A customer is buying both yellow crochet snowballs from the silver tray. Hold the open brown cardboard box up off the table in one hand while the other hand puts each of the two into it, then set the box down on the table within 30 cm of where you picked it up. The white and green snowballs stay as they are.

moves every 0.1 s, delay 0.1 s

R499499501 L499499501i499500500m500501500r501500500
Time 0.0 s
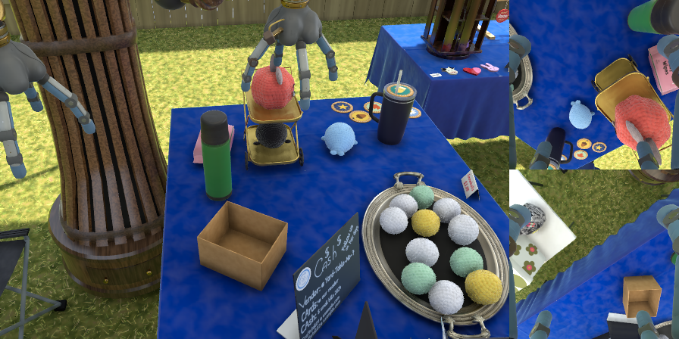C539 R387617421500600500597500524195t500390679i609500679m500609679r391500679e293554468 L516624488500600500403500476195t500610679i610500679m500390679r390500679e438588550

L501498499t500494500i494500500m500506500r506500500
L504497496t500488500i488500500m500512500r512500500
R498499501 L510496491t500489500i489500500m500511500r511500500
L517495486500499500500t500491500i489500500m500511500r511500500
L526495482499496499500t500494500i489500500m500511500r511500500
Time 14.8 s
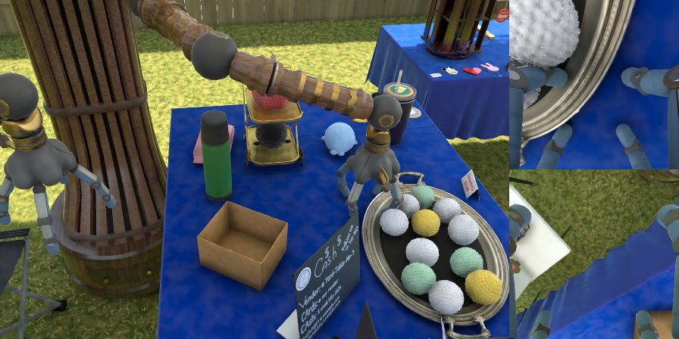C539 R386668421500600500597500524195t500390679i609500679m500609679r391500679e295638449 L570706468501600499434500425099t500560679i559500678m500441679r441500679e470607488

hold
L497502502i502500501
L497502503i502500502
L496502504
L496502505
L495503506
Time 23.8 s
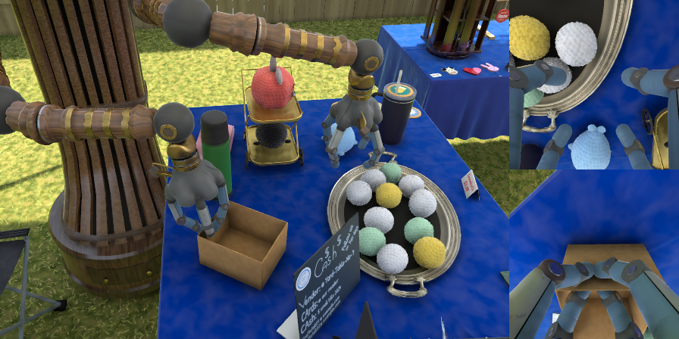C539 R466689429518598491594485530006t500488679i513499679m499513679r487501679e352627461 L559681490500600500428500431099t500560679i560500679m500441679r441500679e457585483

R498475500r513498493
R498473501
R499475501
R499482501
R499488501
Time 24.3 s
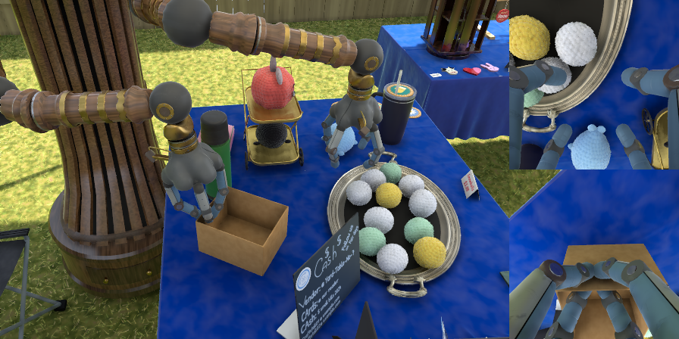C539 R466676429518598490594485530005t500488679i512499679m499513679r488501679e352619459 L559681490500600500428500431099t500560679i560500679m500441679r441500679e457585483

hold
hold
hold
R498498499500498499500i489502494r512497493 L500497496500500499500t500497500i497500500m500503500r503500500
R496497498500496499500 L502496491499500498500t500492500i491500500m500509500r509500500
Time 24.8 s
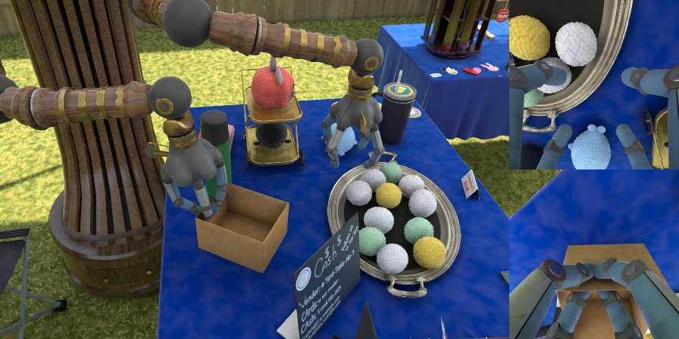C539 R466675429519598491594485531005t500488679i512499679m499513679r487501679e352619459 L559681489500600500428500431099t500559679i559500679m500441679r441500679e457585483

R494497496500492500500 L505494482498500496500t500489500i488500500m500512500r512500500
R493496494500489500500 L509492474497499494500t500499500i497500500m500502500r502500500e496504498
R491495491500486500500 L512491464496499491500t500495499i493500498m500507498r507500498e495503497
R489495490500483500500 L514490457495498490500t500496500i496500500m500504500r504500500e494504497
R489495489500482500500 L515491454494498489500t500497500i496500500m500504500r504500500e494509496
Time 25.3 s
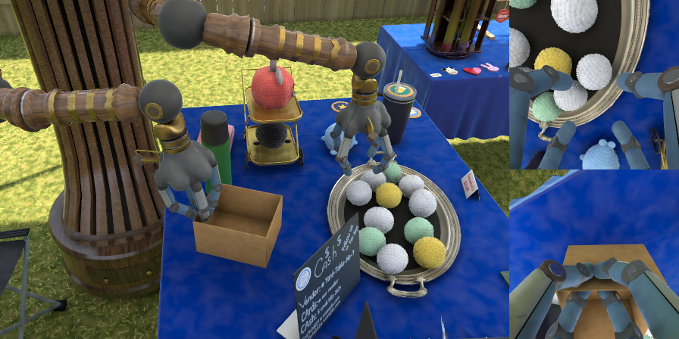C539 R463674425520598494586485549005t500488679i512500678m499513679r487501679e349618458 L565678475511599495429504430080t500550678i549500678m500451678r451500678e455585482

R489495489500482500500i490503494r512496493 L516492454494499489500i500500501m500499501r499500501e494513496
R489494489500482500500 L516494454494499489500t500499500i499500500m500501500r501500500e497513497
R489495489500482500500 L516496453494498489500t500495499i494500498m500506498r506500498e499517497
R489495489500483500500 L515499453494498489500t500500501i499500500m500501500r501500500e500521497
R490495489500483499500 L515502453494499488500t500498499i495500499m500505499r505500499e502523497
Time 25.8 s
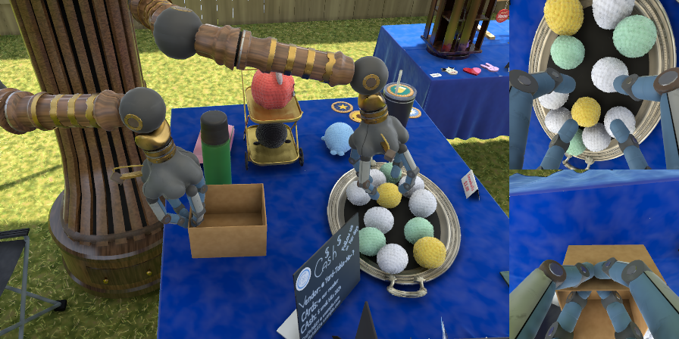C539 R458672419520598502565485575005t500488679i512500678m499513679r487501679e347617456 L575675449529595487433510426070t500546678i544500678m500456678r456500678e452590480

R491500490500485500500 L516506454494499488500t500501500i503500501m500497501r497500501e506525499
R492505493500488500500 L516507456494498489500e510527501
R495509497500493500500 L515511466495499492500t500501501m500497501e513528504
R497508499 L513514476497500494500e516526506
R498505502 L510514488498500496500e516519506
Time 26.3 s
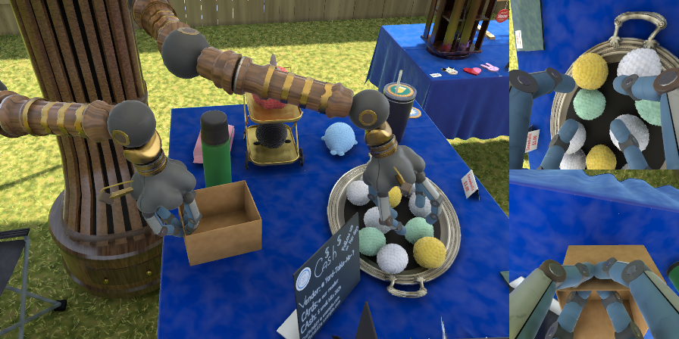C539 R454674414519598506547485587005t500488679i512500678m499513679r487501679e347616456 L584679427545587480437515424073t500547679i546500679m500454678r454500678e455602480

Rm502488493r512495493 L506509496e513513505
R498499501 L501504500
hold
L499498501
R499499501500499500500
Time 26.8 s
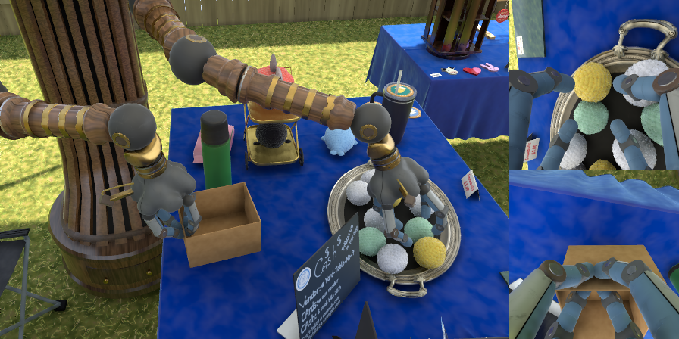C539 R454675415519598506547485587005t500488679i512500678m499513679r487501679e347617456 L587683424547586479438516423074t500547679i547500679m500453679r453500678e459606482

hold
hold
hold
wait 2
L499497501
hold
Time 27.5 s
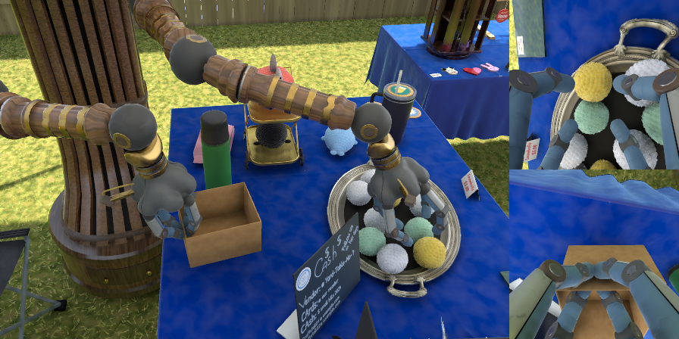C539 R454675414519598506546485587005t500488679i512500678m499513679r487501679e347617457 L587683424547586479438516423074t500547679i547500679m500453679r453500678e459606482

hold
hold
Rt499508495i490504494m503488493r513494492 L501502500
L504507498501501500500
L508513497501502499500
L510518495501502499500
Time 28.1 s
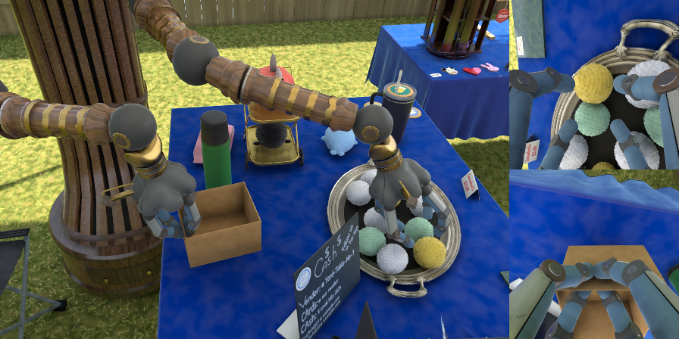C539 R454675415519598506547485587005t500488678i512500678m499512679r488500679e347617457 L589685423547586480437517424074t500547679i547500679m500453679r453500678e463610484

L510519496
L509517496t500497500i498500500m500502500r502500500
L506513497499501500500t500492500i492500500m500508500r507500500
L504509499t500488500i489500500m500511500r511500500
L501503500t500488500i488500500m500512500r511500500
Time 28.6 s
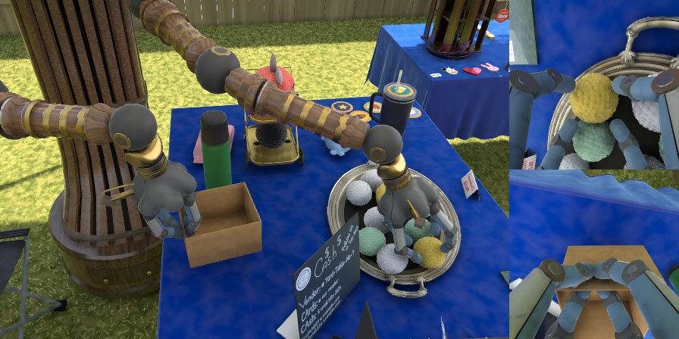C539 R455675414519598506547485587005t500488678i512500678m499512679r488500679e347617457 L594695420547586480436518425068t500543679i544500679m500456679r456500678e472617489

Lt500495500i494500500m500506500r510500500
L498498502t500495500i495500500m500506500r505500500
Lt500499500i498500500m500502500r502500500
Lt500495498i494500498m500507498r504500498
Lt500492497i489500496m500512495r510500496
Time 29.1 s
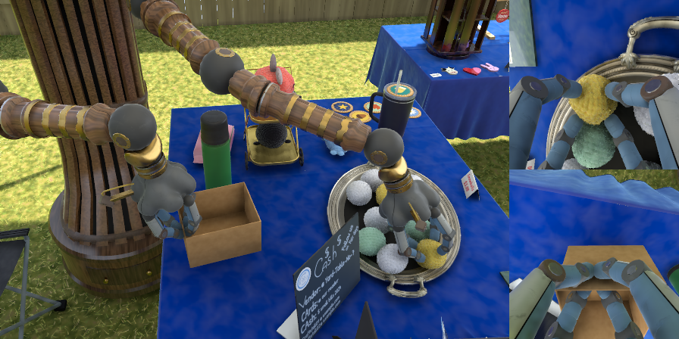C539 R454675414519598506547485587005t500488678i512500678m499512679r488500679e347617457 L595696420547586479436517426048t500533680i535500679m500465680r466500679e474618491

Lt500490496i486500495m500514494r513500495
L498497502i489500495
L497493502m500509496
L495487503i495500498m500506498r505500498
Rt499508496r512493493 L493478504t500497499i497500499m500504499r503500499
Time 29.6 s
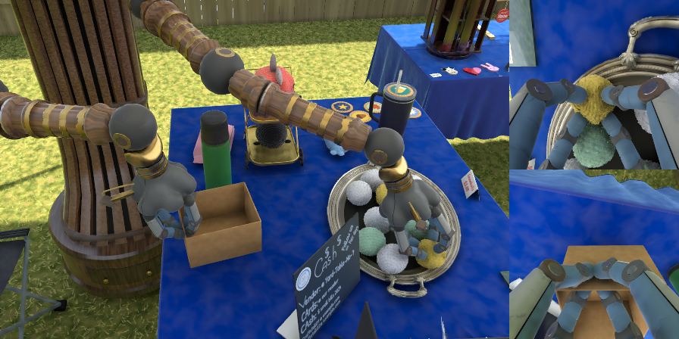C539 R455675414519598506547485587005t500488678i512500678m499512679r488500679e347617457 L594695420547586479435517426034t500526677i526500676m500473676r473500677e472617489

L492469504t500498500i498500500m500503499r502500499e492483494
L492465504t500499500i498500500m500503499e492480495
L491466504i499500500m500502500r501500500
L493475504t500499500i499500500m500501500r501500500
L495484503t500499500i499500500m500501500r500499500
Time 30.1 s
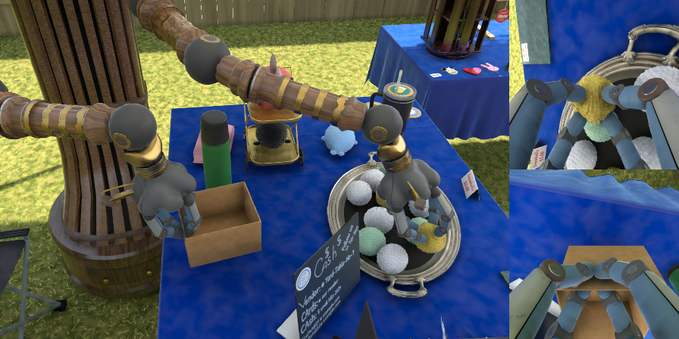C539 R454675415519598506547485587005t500488679i512500678m499512679r488500679e347617457 L591681422547586479435517426037t500528678i528500678m500471678r471501677e465607485

Lt500499500i499500500
L498496501i499500500r501500500
Lm500502499
Li499500499
Lm500502499
Rt499508496i490505495 L496494503t500499499r502500499
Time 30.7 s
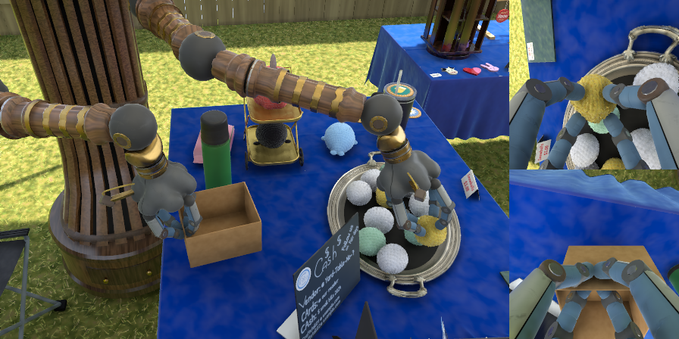C539 R454675415519598506547485587005t500488679i512500678m499512679r488500679e347617457 L590677422547586479436517426040t500529679i530500679m500469679r468500679e464605484

Rt499509496 L493489505500499501500m500502499
Rt499509495 L487480509501498502500
Rt499508495 L482472514501498503500t500498500e487482495
Rt499508495i490504494 L476463517501498504500e483474494
R498498502t499508495 L471459519502497506500e481472496
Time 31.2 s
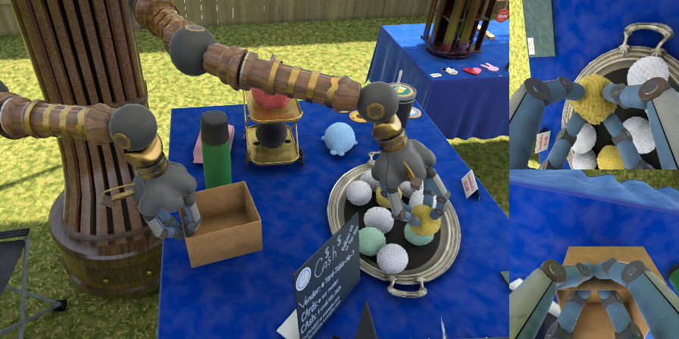C539 R454675414519598507547485587005t500488679i512500679m499512679r488500679e347617457 L584668426544588481437515424042t500530679i531500679m500468679r468500679e455595481

Rt499508495 L466459518503496506500e479476495
Rt499509495 L463461517503496507500e479478496
Rt499509496 L459465515503496507500e476478497
Rt499509496 L455469513503496507500e475479497
Rt499509495 L451474509503496507500e472483497
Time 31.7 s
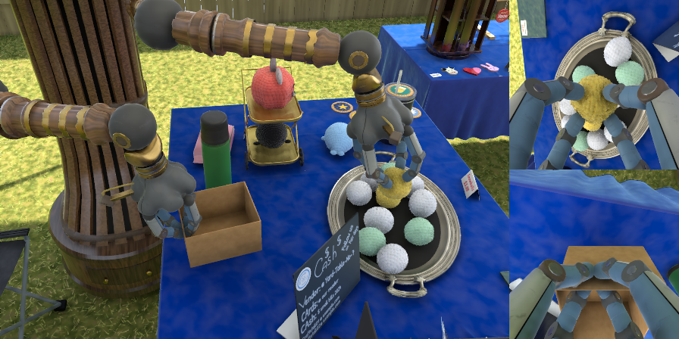C539 R454675415519598507547485587005t500488679i512500678m499512679r488500679e347617457 L567650434536592486440511421041t500529680i531500679m500468679r468500679e442583478

Rt499508495 L449479506503496507500e471485498
Rt499508495 L447485503503496508500
Rt499508495m504488493 L446490501503496508500
Rt499509495 L446495498504496507500e470496499
Rt499509495 L445499496503497506500e470497499
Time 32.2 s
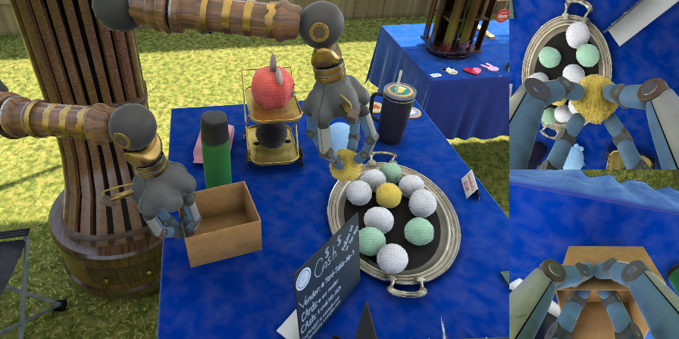C539 R454675415519598507547485587005t500488679i512500678m499512679r488500679e348617457 L537641437524597492445507417041t500529680i531500679m500468679r468500679e419573477

Rt499509496 L445502495503497507500e469501500
Rt498509496 L445505493503497507500e472503500
Rt498509495 L446506492503497506500e472503501
Rt498509495 L446506493502497506500e471503502
Rt498509495 L446505493502497506500e474503502
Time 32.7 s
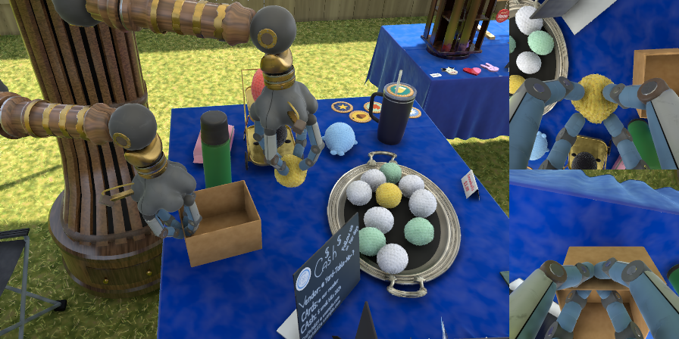C539 R454675415519598506547485587004t500488679i512500678m500512679r488500679e348617457 L510643434515599497448505415041t500529680i531500679m500468679r468500679e404572478

Rt498509495 L447505493502496506500e475503503
Rt498509495 L450509493502497506500e478504503
Rt498509495 L456514495502498505500e482508501
Rt498509495 L472524497501499503500e489513498
Rt498509495 L487532499e497518495
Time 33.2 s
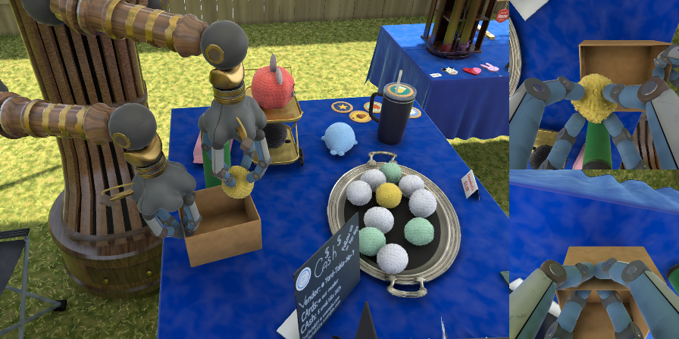C539 R454675415519598506547485587004t500488679i512500678m500512679r488500679e348617457 L483649430505600500453503412041t500529680i531500679m500468679r468500679e388572480

Rt498509495m504489494 L495535500500500501500e502520494
Rt498509495 L497533500e503520494
Rt498509495 L497531501e503519494
Rt498509495 L497528501e502518495
Rt498509495 L497525501e502516496
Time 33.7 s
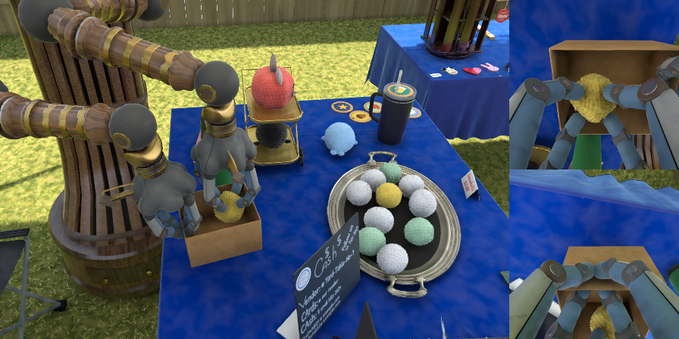C539 R454675415519598506547485587005t500488679i512500678m500513679r488500679e348617457 L479669429503600501453502412041t500529680i531500679m500468679r468500679e385583478

Rt498509495 L497521500
Rt498509495 L498517500t500501500i501500500m500500499r499500500
Rt498509495 L498512501t500506500i505500500m500496500r495500500
Rt498509495 L498505501t500509499i507500500m500493500r493500500
Rt498509495 Lt500507499i506500500
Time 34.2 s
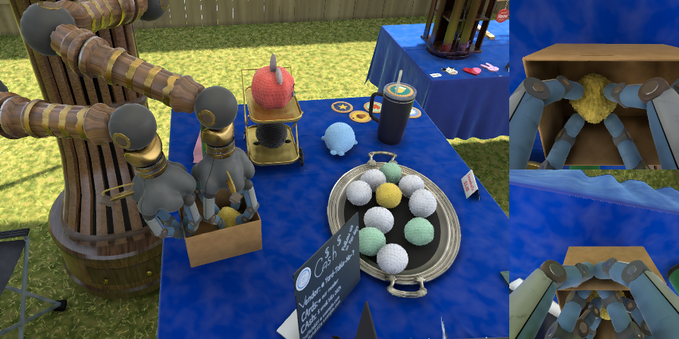C539 R454675415519598506547485587005t500488679i512500678m500513679r488500679e348617457 L478678429503600501453502412046t500532680i533500679m500466679r466500679e385587477

Rt498509495 L499499501t500505499i505500499m500496499r496500499
Rt498509494 Lt500502500i502500500m500498500r499500500
Rt498509495
Rt498509495 Lt500499500
Rt498509495 L500499501
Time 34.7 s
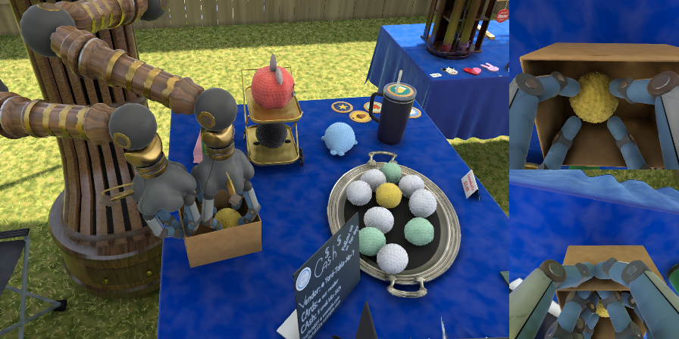C539 R454675415519598506547485587005t500488679i512500678m500513679r488500679e348617457 L478679429503600501453502412060t500540679i539500679m500460679r461500679e385588477

Rt498509495 Lm500501500
Rt498509495 Li501499500
Rt498509495
Rt498509495
Rt498509495
Rt498509495 L500496501
Rt498509495 L500491501
Rt498509495 L501482501i502498500
Rt498509495 L501472501e505488501
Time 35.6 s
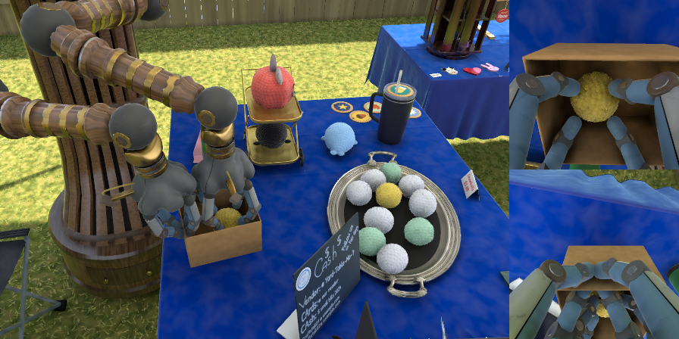C539 R454675415519598506547485587005t500488679i512500678m500513679r487500679e348617457 L479677429504600501453502412058t500539679i539500679m500461679r461500679e385587477

Rt498509495 L505465503t500506500i507499500m500494500r495500500e510482501
Rt498509495 L512461505t500508500i507501500m500492500r493500500e513482501
Rt498509495 L523468510e521488498
Rt498509495 L537481515e532493495
Rt498509495 L546492518500501501500e540500493
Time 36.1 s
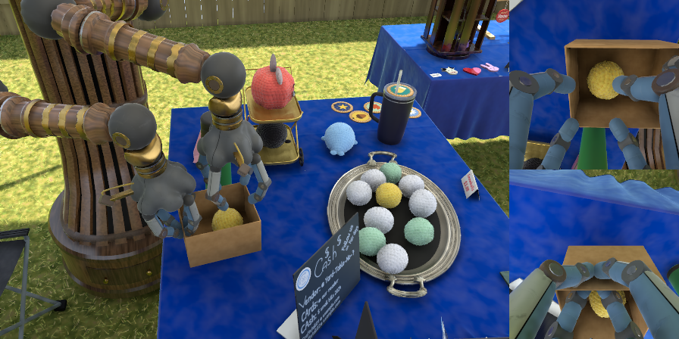C539 R454675415519598506547485587005t500488679i512500678m500513679r488500679e348617457 L487660432504600500453502412073t500547679i546500679m500454679r455500679e393577478

Rt498509495 L550499520e544504493
R499499501500500499500t498509495 L550503520e545506494
R498497501499500498500t498509495 L548504520500501500500e544506496
R497497501498500496500t498509495 L548505520e545509497
R497497501498500494500t498509495 L548506520499501500500e546510499
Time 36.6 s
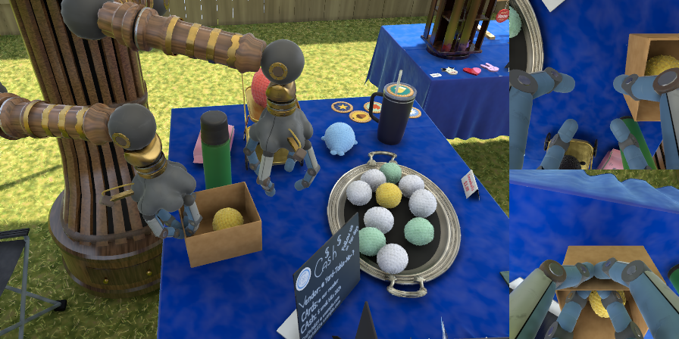C539 R455675415521598505546485587005t500488679i512500678m500513679r488500679e344618455 L514661442502600501451502413074t500547679i547500679m500453679r454500679e416578476

R497497501498500492500t498509495 L548507520e547511501
R498495501497499489500t498509495 L548507520e548512503
R498494502496499488500t498509495 L548507519500501500500e548513506
R497494502495499488500t498509495 L547507519e549514508
R497495502496499489500t498509495 L547507520499501500500e549513511
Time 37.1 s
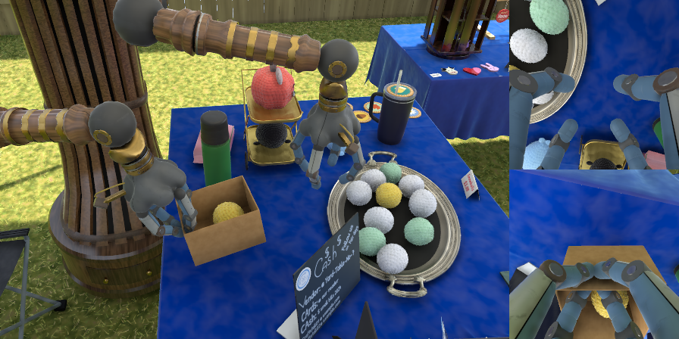C539 R455673415537593499543484589005t500488679i512500678m500513679r488500679e329625450 L541665452501600501450501413074t500547679i547500679m500453679r454500679e442583478

R497496501497500491500t498509495 L548508520e550514514
R498496501498500493500t498509495i491505495e487508498 L548508520499501499500e550515516
R499497501499499495500t498509495 L548508520e551516519
R498498501500499497500t498509495 L548508519499501499500e552518523
R498499501500500498500t498509494 L547508519499501500500e553518529
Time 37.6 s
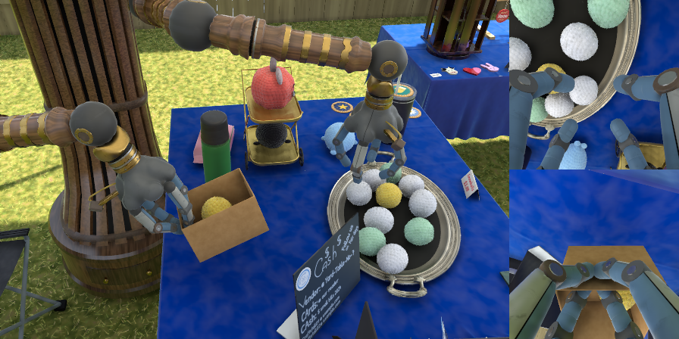C539 R454671415549587495540483590005t500488679i512500679m500513679r488500679e321630449 L568670463500600501449501414074t500547679i547500679m500453679r454500679e469590488

Rt498509494i490505494 L541510517e548517530
Rt498509495 L531515514
R499498501t498509495 L519515508
Rt498509495 L507513503
Rt498509495 L500508500
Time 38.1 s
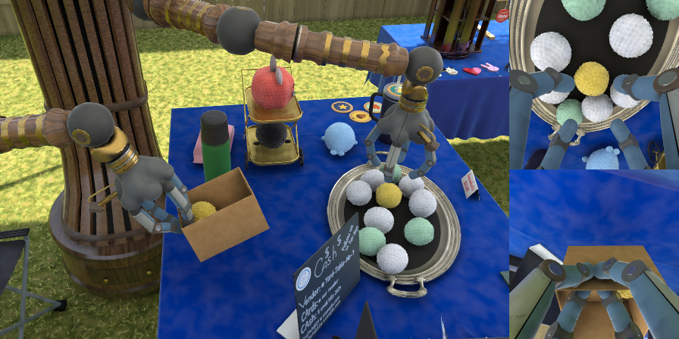C539 R454671415550586495540482590005t500488678i512500678m500513679r488500679e321630449 L585677470499600501448500415074t500547679i547500679m500453679r454500679e485597499

Rt498509495
Rt498509495
Rt498509495
Rt498509495
Rt498509495 L498500501
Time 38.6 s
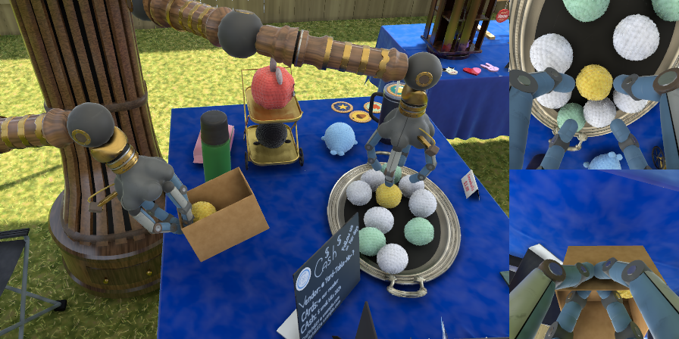C539 R454671415550586495540482590005t500488678i512500678m500513679r488500679e321630449 L586680470500600500448500415074t500547679i547500679m500453679r454500679e485598499

Rt498509495 L498503502
Rt498509495 L499509502
Rt498509495 L499516502
Rt498509495 L499519501
Rt498509495 L498518501
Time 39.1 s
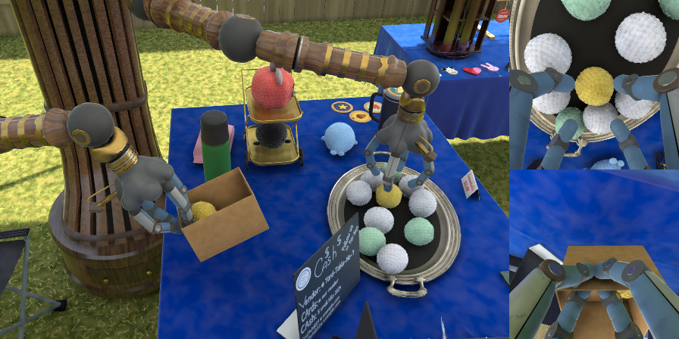C539 R454671415550586495540482590005t500488678i512500678m500513679r488500679e321630449 L586687470500600500448500415074t500547679i547500679m500453679r454500679e486602499

Rt498509495 L498517501
Rt498509495e504501501 L498516501e506511505
Rt498509495 L499514501t500495500i495500500m500506500r506500500
Rt498509495 L499509501t500489500i489500500m500512500r512500500
Rt498509495 L498505501t500488500i488500500m500513500r512500500
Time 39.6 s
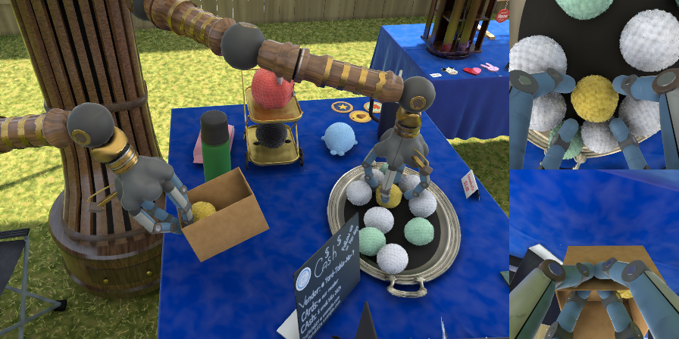C539 R454671415550586495540482590005t500488678i512500678m500513679r488500679e321630449 L586695470500600500448500415068t500544679i544500679m500456679r457500679e486606499

Rt498509495 Lt500488500i488500500m500513500r512500500
Rt498509495 Lt500495500i495500500m500506500r506500500
Rt498509495 Lt500495500i494500500m500505499r506500499
Rt498509495 Lt500497499i495500498m500506498r505500498
Rt498509495 Lt500494497i491500496m500510496r510500496
Rt498509495 Lt500491496i487500494m500514494r514500494
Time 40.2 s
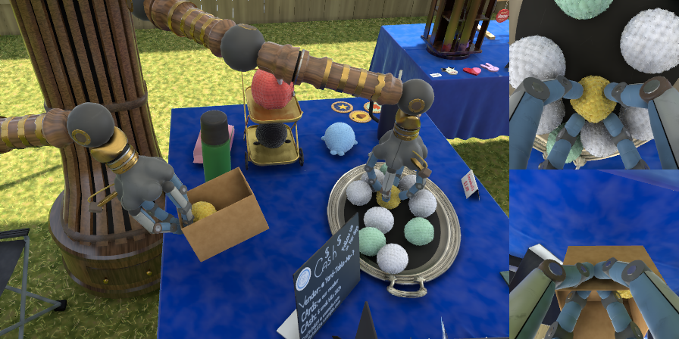C539 R454671415550586495540482590005t500488679i512500678m500513679r488500679e321630449 L586696470500600500448500415042t500531679i532500679m500469679r469500679e486607499

Rt498509495 Li488500495m500513494
Rt498509495 L499496501m500510496
Rt498509495 L499491501
Rt498509495 L498482501
Rt498509495 L498472501i494500498m500505498
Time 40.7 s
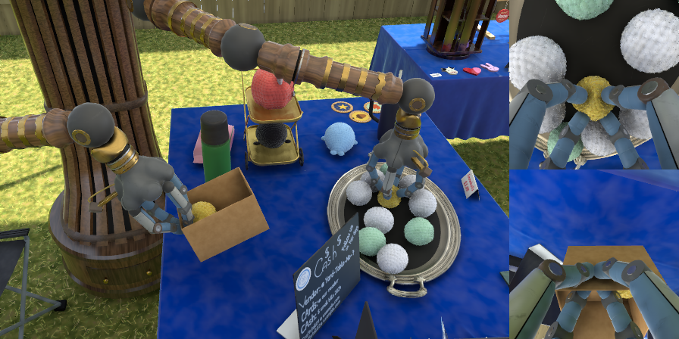C539 R454671415550586495540482590005t500488679i512500678m500513679r488500679e321630449 L586695470500600500448500415030t500526677i525500676m500477676r476500677e486606499

Rt498509495 L498466501t500497499i495500498m500504498r505500498
Rt498509495 L498464501i496500498e505484504
Rt498509495 L499469502t500498499i497500499m500503499r504500499
Rt498509495 L499478502t500498499i498500499m500502499r503500499
Rt498509495 L499489501t500499500i499499500m500501500r502500500
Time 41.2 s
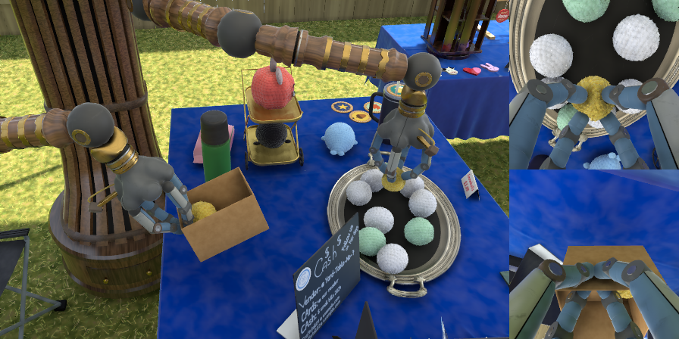C539 R454671415550586495540482590005t500488678i512500678m500513679r488500679e321630449 L586678470500600500448500415031t500527678i526501677m500476677r475500678e485597498

Rt498509495 Li499499500m500501500r502500499
Rt498509495m504488493 Lt500499500m500501500r501500499
Rt498509495 L498498502i499500499
Rt498509495 Li499500500m500501500r502500500
Rt498509495 Lt500499500r502500500
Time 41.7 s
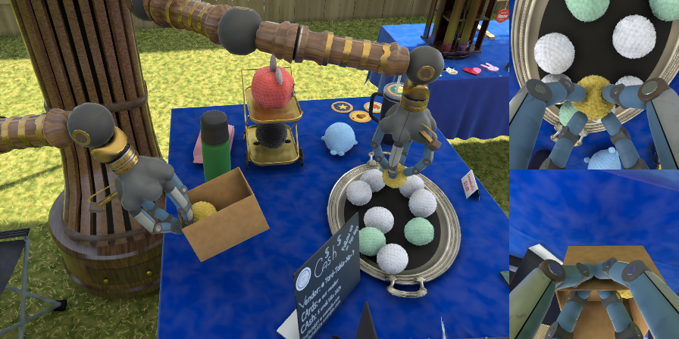C539 R454671415550586495540482590005t500488679i512500678m500512679r488500679e321630449 L586676470500600500448500415036t500529679i529500678m500473679r472500678e485596498

Rt498509495
Rt498509495 Li498500499m500502499
Rt498509495 L498498501t500498499
Rt498509495
Rt498509495
Rt498509495 Lr502500499
Rt498509495 Lm500502499
R499499501500500500500t498509495 L497498501
R499499501500500501500t498509496 L494496500
R499499501501500502500t498509496 L489494497
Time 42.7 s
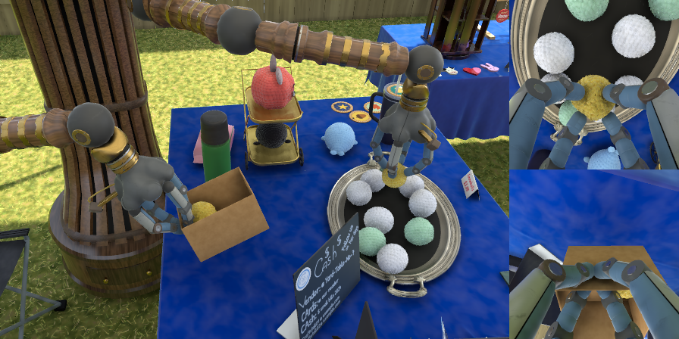C539 R454671415550586495540482590005t500488679i512500678m500512679r488500679e321630449 L586676470500600500448500415038t500529679i530500679m500472679r471500679e485596498

R499500501501500504500t498509495 L480489494500500499500
R499500500501500505500t498509495 L471485491e471488482
R499500500502500507500t498509495 L462480488500499499500e464483479
R499501501503500508500t498508495 L457477486500499499500e458483479
R500502501503500509500t498508495 L454476485500499499500e456484480
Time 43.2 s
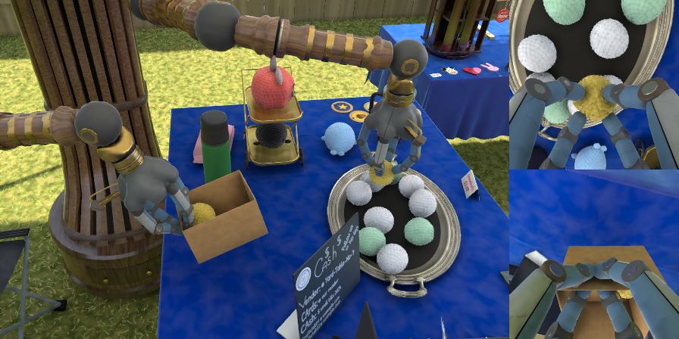C539 R454672414542591497541484590004t500488679i512500678m500512679r488500679e327626450 L574670466501600499449500414038t500529679i530500679m500472679r471500679e471589489

R500502500502501509500t498509495 L454476485500499499500e456488482
R500501501502501508500t498509495 L454476485e457487486
R500500501501500506500t498509495 L453477485501499499500e457486489
R500500501501500504500t498509495 L454475484
R499500501501500503500t498509495 L454475484500499499500
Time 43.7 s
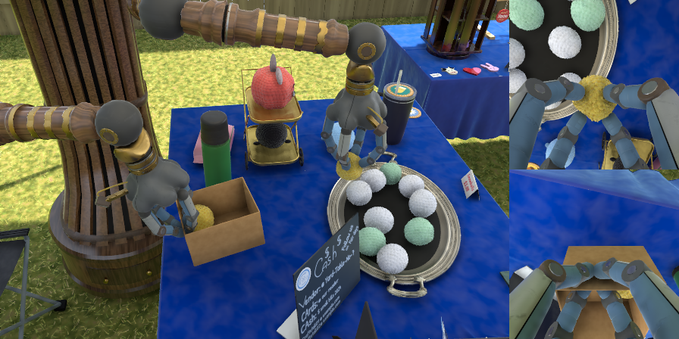C539 R455674415528596501544486589005t500488679i512500678m500512679r488500679e338620453 L549658457504600498450501413038t500529679i530500679m500472679r471500679e444579480

Rt498509495 L454476484500499499500e459490495
Rt498509495 L453478484e459489498
Rt498509495 L452479485501499499500e460491499
Rt498509495 L452480484500499499500e459494500
Rt498509495 L452482484500499499500e460495502
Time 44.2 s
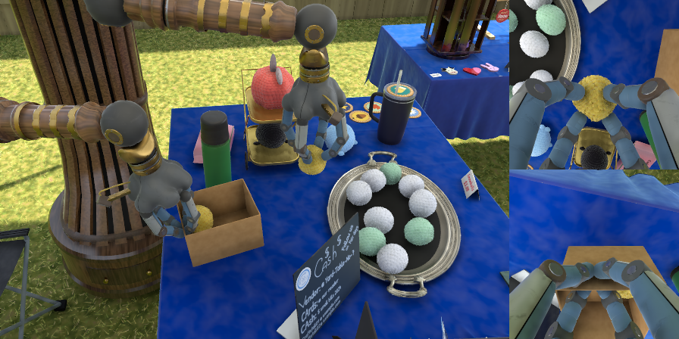C539 R454674415525597502544486589005t500488679i512500678m500512679r488500679e341619454 L525646448507600498452502412038t500529679i530500679m500472679r471500679e419571478

Rt498509495 L452485484500499499500e461497503
Rt498509495 L450490483500499499500e461499504
Rt498509495 L450494483500499499500e461503504
Rt498509495 L450502484500499499500e463508504
Rt498509495 L452511484e465512504
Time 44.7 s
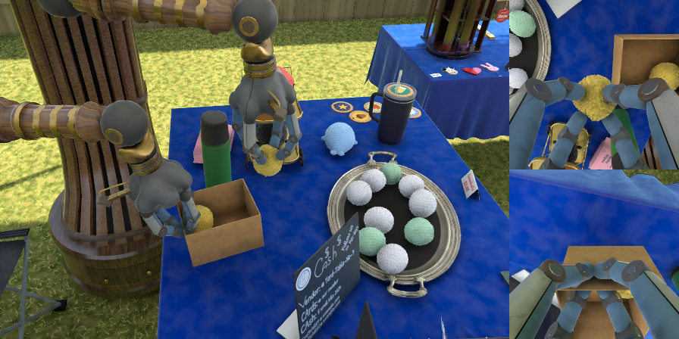C539 R454674415525597502544486589005t500488679i512500678m500512679r488500679e341619454 L496640438510599497454502411038t500529679i530500679m500472679r471500679e390569481

Rt498509495 L457518485500500499500e469515503
Rt498509495 L464523487e475517502
Rt498509495 L478529492e487520498
Rt498509495 L492534496e497520495
Rt498509495 L500534499e503518494
